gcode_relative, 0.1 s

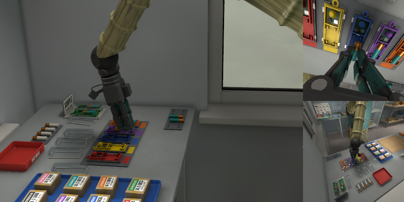R 768 -368 64, -22 -5 -97, 19 -98 0, 13. Base. Camera 188 883 655, 34 -87 -35, -94 -35 -4

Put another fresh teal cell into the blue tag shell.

G91 G1 X0.3 Y-0.1 Z-4.4 A0.0 B0.0 C0.0 S0.0
